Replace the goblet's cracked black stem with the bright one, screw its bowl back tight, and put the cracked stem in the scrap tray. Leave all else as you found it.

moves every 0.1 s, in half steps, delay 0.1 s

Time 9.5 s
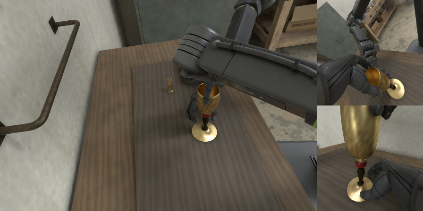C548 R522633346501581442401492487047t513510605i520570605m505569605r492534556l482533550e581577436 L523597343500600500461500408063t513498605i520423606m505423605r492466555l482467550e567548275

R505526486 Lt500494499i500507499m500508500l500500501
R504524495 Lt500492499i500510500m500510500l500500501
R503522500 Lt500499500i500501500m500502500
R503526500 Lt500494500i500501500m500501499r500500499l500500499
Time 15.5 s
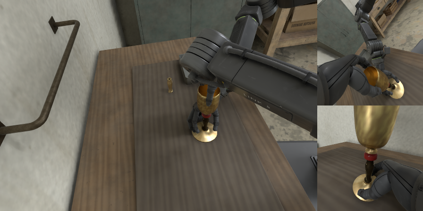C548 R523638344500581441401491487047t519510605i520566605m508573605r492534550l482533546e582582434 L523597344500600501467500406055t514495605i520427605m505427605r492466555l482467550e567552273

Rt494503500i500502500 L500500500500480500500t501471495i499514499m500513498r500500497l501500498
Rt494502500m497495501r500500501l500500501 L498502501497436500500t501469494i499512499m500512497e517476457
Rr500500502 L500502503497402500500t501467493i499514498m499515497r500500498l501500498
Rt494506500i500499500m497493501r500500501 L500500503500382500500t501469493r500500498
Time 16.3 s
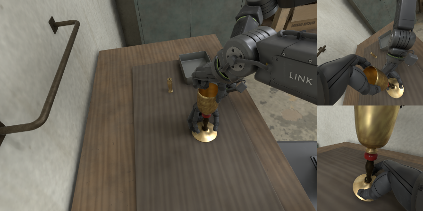C548 R523638344500581441401491487047t519510605i520565605m508574604r492535550l482534545e582582434 L523597344500600499564500423049t513491605i520431605m505429605r492467550l482467545e574533264

Rt494504500i500502500m497493501l500500499 L500502500500376500500t501494500i499503500m500504500r500499498l500499499
Rt493503500m497494501r500500501l500500501 L499500498501368502500t502494500i499505500m500507499r500499499
Ri500502500 L499500498501364502500t502489499i499509500m500511499r500499500e476478590
Rt493503500r500500503l500499502 L499502498500362500500t502482497i498513499m499515497r499498500e480464614
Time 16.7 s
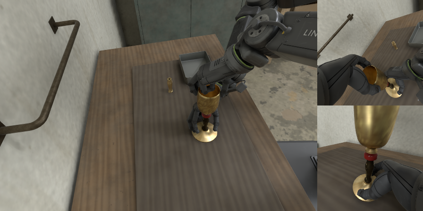C548 R523638344500581441401490487048t519509605i520567605m508573604r492535550l482534545e582582434 L523597344500600501599500490049t514490605i520429605m506427605r492466548l482466544e571528273

Rt493504500l500499502 L500502497497362500500t502474494i498517498m499518496e489452640
Rt494506500i500499500m497493501r500500501 L503502498496362498500t502475495r500499499l500499499e503448654
Rt494509499i500497500m497492500r500500499l500500499 L505500496496366498500t500478496i498515499m500515498e514456659
Rt494510499r500500498l501501498 L505500496497380500500t499486498i499509499m500509499e519474639
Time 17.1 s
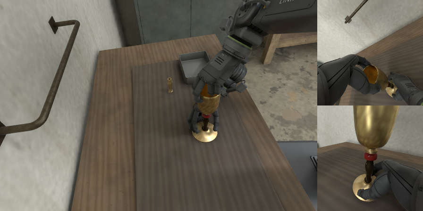C548 R523638344500581441401491487048t520509605i520567605m508573604r492535552l482533547e582582434 L522597344500600501581500559048t516490605i520430605m505428605r492464548l482465543e570522291

Rt494509499 L504500499499410498500t498497500i500501500m500501500l500501501e518488605
Rt493507500i500501500m497493501r500501498 L506500501499450498500t498500500i500499500m500499500r499500501
Rt493505500m497494501 L504500499499494498500t498500500m500499500e501500512
Rt493504500i500502500r499500500 L504502499499536498500e498496471
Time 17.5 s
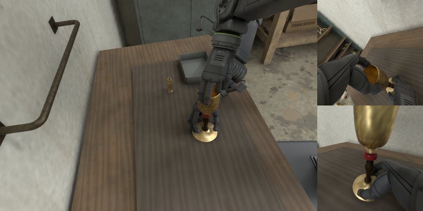C548 R523638344500581441401491487048t520509605i520566605m508573604r492535549l482534545e582582434 L523597344499600500545500589052t517492605i521428605m505427605r491464548l482466544e573518311

Rt493503500i500502500r500499502l500500501 L503502498499578498500t499500500i499500500m500499500
Rt493502500m497495501l500499502 L502502499500608497500t498506500i499495500m500494500e497490404
Rt493503500r500500502l500499502 L501500502502626499500t497507500m500493500r501502502l500500502e494508374
Rt493505500i500499500m497494501 L501500502502632499500t497505500i500496500m500496500r501501503l500500503e493530359
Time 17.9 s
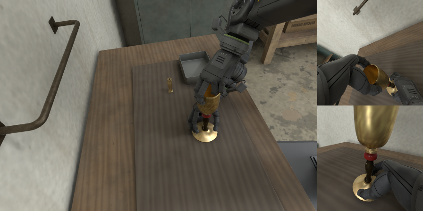C548 R523638344500581441401491487048t520509605i520568605m508573604r492534551l482533546e582582434 L523597344500600500586500551061t515496605i520424605m505422605r491465549l481466545e573516296

Rt493508499i500498500m497492500 L500500500501634502500i501500500m500501500l500501502
Rt494509499r500500498l500501498 L500500497500636500500t499500500i500501500m500503500r500500502l500500502
Rt494508499 L500500497500636500500r500500502
Rt493506500m497493501 L502500499502632499500t500499500l501500501
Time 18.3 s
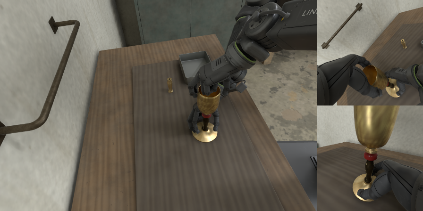C548 R523638344500581441401491487048t520510604i520566605m508573604r492535550l482534545e582582434 L523597344501600499595499470062t513498605i520423605m505423605r492466552l481466547e574522274

Rt493505500i500501500m497494501 L497500500503622500500i500501500r500501503l501501503e503560432
Rt493504500i500502500l500500501 L496498501504614502500e492600438
Rt493503500r500500501 L494500499503616500500r500500502l500500501e481638456
Rt493502500m497495501r500500502l501499502 L496502495502624499500i500502500m500502500
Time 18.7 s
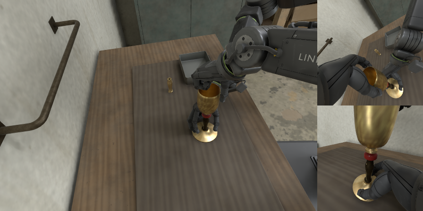C548 R523638344500581441401491487048t520509605i520567605m508573604r492535550l482534545e582582434 L523597344499600499558499418061t513497605i520424605m505424605r492467555l482467550e574530265

Rt493504500m497494501 L498502494503630498500t500498500
Rt493507500i500498500m497493501 L500500500503630498500t500489500i500506500m500505500r500500499l500500499
Rt494509499i500497500m497492500r500500499l500501499 L502500503504606499500t500497500i500504500m500503500r499500500l500501501
Rt494510499r500500498l500500498e501506494 L502500503503572498500t500502500i500504500m500505500e478512557
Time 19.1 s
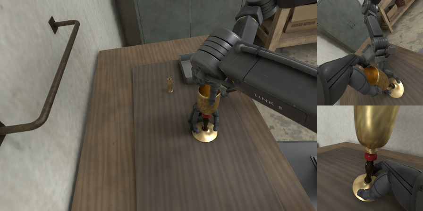C548 R523638344500581441401491487048t520509605i520566605m508573604r492535552l482533547e582582434 L523597343499600500477500403053t514494605i520429605m505428605r492466555l482467549e568552270

Rt494509499i500499500l500500498 L501500502502526499500t499496500m500502500l501500501
Rt493506500i500501500m497493501r500501498l500501498 L498500501500486500500t499484499i500506500m500506499r500500498l501499498
Rt493505500i500502500m497494501l500501499 L499500498498440501500t500472496i499511499m500510498l501500498
Rt493504500r500500501l500500501 L500500500497404500500t501468494i499513498m500512497r500500497l501500498e526462439
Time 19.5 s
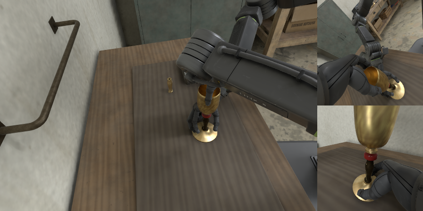C548 R523638344500581441401491487048t520509605i520566605m508573604r492535549l482534544e582582434 L523597343500600500477500403049t513493605i520432605m505431605r491466554l482467549e568550270

Rt493503500i500502500m497495501 L500500500500382500500t502470494l500500498
Rr500499503l500499502 L498500501503378500500i499514498m500514497r500500498e529416462
Rl500499502 L501500502503380500500t502474495i499513498m500513497r500500498l500500498
Rt493505500i500499500m497494501 L501500502502384499500t502480497i499510499m499510499r500500498
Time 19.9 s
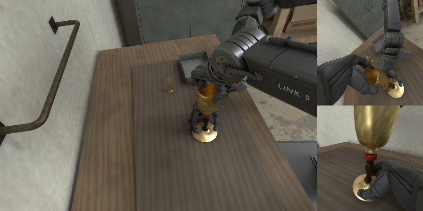C548 R523638344500581441401491487049t520509605i520568605m508573604r492534552l482533546e582582434 L523597344499600499548499412047t513491605i521432605m506430605r491466551l482467547e573537263

Rt494507500i500498500m497493501r500500499l501500500 L503500500502384499500t501487499i498506500m499507500r500500498l501499498e502446526
Rt494509499m497492500l501501498 L502500499502376499500t503491500i499505500m500505500r500499498
Rt494508499r500500498 L499500498501368502500t503494500i499504500m500505500r500499498l500499498
Rt493507500m497493501 L499500498501364502500i499506499m500506499e476478587
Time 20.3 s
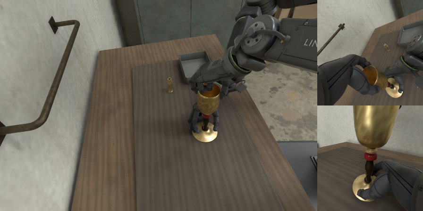C548 R523638344500581441401491487048t520509604i520566605m508573604r492534551l482534545e582582434 L523597344501600500595499468049t513491605i520429606m505428606r492466549l482466544e572529269

Rt493505500i500501500m497494501r500501499 L500502500500362500500t502491499i499509499m500510498r500499499e480458619
Rt493504500m497495501 L502502499497362500500t501484497i498514498m500514497e489450640
Rt493503500i500502500r500500501l500500501 L502502499497362500500t501476495i498517498m500516496e500450651
Rl500500502 L504500499497366500500t501477496i498516498m499515497r500499499e511460655
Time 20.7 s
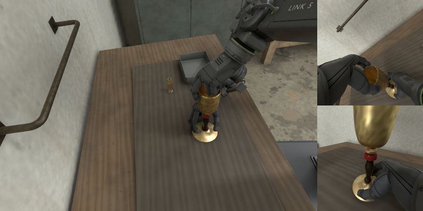C548 R523638344500581441401491487048t520509605i520567605m508573604r492535550l482534545e582582434 L522597343500600501588500548048t515490604i520430605m505429605r492465548l482466544e570521291

Rt493504500r500500502 L504500499499378498500t500485498i499510499m500509498e517476641
Rt493507500i500499500m497493501 L506498501499408498500t499496500i500502500m500502500r500501500e519488609
Rt494510499i500497500m497492500r499500499l500500499 L506498501499442498500t499500500i500499500m500499500r500501501e513496573
Rt494512499i500496500m497491500r499500498l500500498 L506500501499470498500t499500500i500499500m500499500
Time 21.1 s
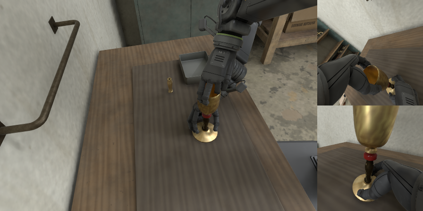C548 R523638344500581441401491487048t520509605i520567605m509573605r492535552l482534547e582582434 L522597343499600500545500589050t516492605i521429605m505428605r492465548l482466544e573517310

Rt494511499i500498500m497492500 L504500502
Rt493508499m497493500r500501498l500500498
Rt493506500i500502500l500501499 Lt499499500i499501500
Rt493504500i500503500m497494501 Li499502500
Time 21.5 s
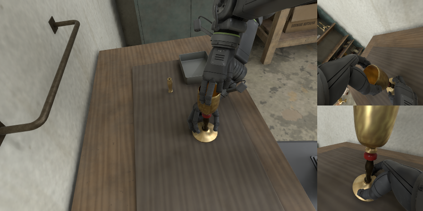C548 R523638344500581441401491487047t520509605i520565605m509573604r491535549l482534544e582582434 L523597343499600500540500592052t516492605i521427605m505427605r492465548l482466544e574518313

Rt493503500m497495501r500500501l501500501 L503502500502506499500t499503500i499499500m500498500
Ri500502500r500499502l501499502 L503502500502520499500e496500478
Rr500499503l501499503 L502500499502542499500t499504500i499497500m500496500e493498458
Rt493505500m497494501l500499502 L499500498500576500500t499504500i499497500r500500502l500501502
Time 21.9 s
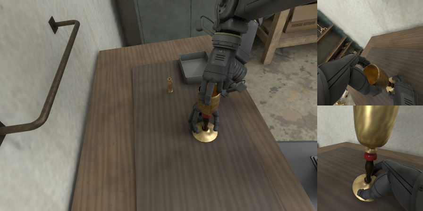C548 R523638344500581441401491487049t520509605i520568605m509573605r492535550l482534546e582582434 L523597344500600500546500589056t515494605i520425605m505425605r492465548l482466544e574517311

Rt493507500i500498500 L499502498500606500500t498503500i499498500l500501505e498490408
Rt494509499i500497500m497492500r500500498l500500499 L502500499500626500500m500501500r500501505e493506376
Rl500500498 L503500500500632500500i500501501e493526359
Rt493507499i500499500m497492500 L500500500500634500500r500501504e500538359
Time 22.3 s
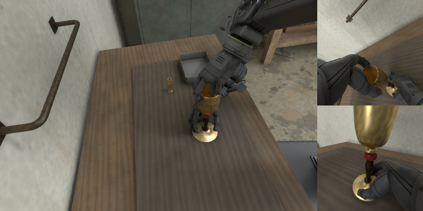C548 R523638344500581441401491487047t520510605i520566605m509573605r492534551l482533546e582582434 L523597344500600500590500543061t513497605i519423605m506423605r492466552l482467548e573516297

Rt493505500i500501500m497493500r500501498l500501498 L500502500502636499500i501501500r500500502l500500501
Rt493504500i500502500m497494501r500501500l500501500 L499500498502636499500e517532394
Rm497495501r500500501 L500500497502632499500r500500501
Rt493503500i500502500r500499502l501500502 L499498498503624500500l501500501e506550432
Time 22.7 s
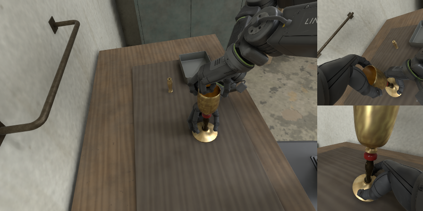C548 R523638344500581441401491487048t520509604i520567605m509573604r492535550l482534545e582582434 L524597344501600499588498453061t513498605i520424605m506424605r492466555l482467549e574523271

Rr500499502l501499502 L497498500504616502500e494594436
Rr500500502 L494500499504616502500e483634452
Rt493505500i500499500m497494501 L495502496503624500500i500501500m500501501
Rt494508500i500498500m497493500r500500499 L498502497503630498500t500498500i500502500m500501500
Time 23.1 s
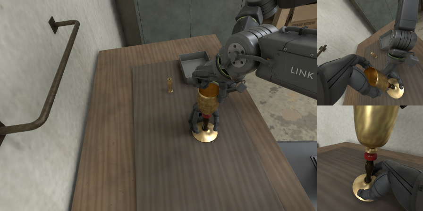C548 R523638344500581441401491487049t520509604i520568605m509573605r492534552l482533547e582582434 L523597344499600498535499406060t513498605i520424605m505424605r492466556l482467550e572542263

Rt494509499i500497500m497492500r500500498l500501498 L502502499503630498500t500489500i499506500m500505500r500500498l500500499
Rm497493500l500500498 L501500502504608499500t500497500i500503500m500503500r500499500l500501500
Rt493507500i499500500r500501498l500500498 L501500502503574500500i500501500m500501500e478516557
Rt493505500i500502500m497494501l500500499 L501500502502530499500t499492500i500503500m500503500r499500500
